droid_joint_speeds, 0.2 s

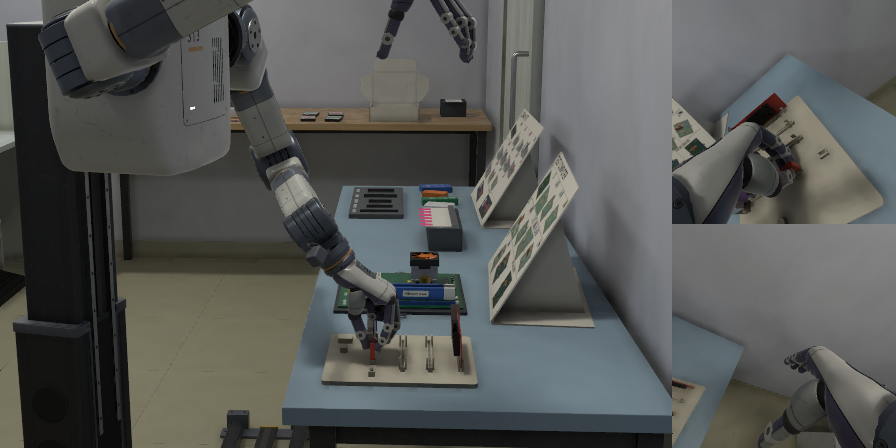R joints 112 18 -78 112 -100 102 -89, 451 17 1336, 0 0 -100, 100 0 0, 96, tips 15 -12 123, 21 106 124, 4 106 125, -13 107 122, -28 104 102. L joints -1 46 -57 124 -14 -76 82, 335 189 845, 0 0 -100, -98 -21 0, 4, tips 15 -37 124, 24 -56 126, 6 -56 125, -9 -40 64, -21 -39 58. Torso joints 845. Base. Camera 749 -1410 1431, -28 93 -23, 96 29 0

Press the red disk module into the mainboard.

[0.00, 0.00, 0.00, 0.00, 0.00, 0.00, 0.00, 0.00, 0.000, 0.000, 0.000, 0.000, 0.000, 0.000, 0.000, 0.000, 0.000, 0.000, 0.000, 0.000, 0.000, 0.000, 0.000, 0.00, 0.00, 0.00, 0.00, 0.00, 0.00, 0.00, 1.00, 0.002, -0.010, -0.004, 0.000, 0.000, 0.000, 0.000, 0.005, -0.004, 0.000, 0.000, -0.007, 0.004, -0.003, -0.008, 0.000, 0.000, 0.000, 0.00]
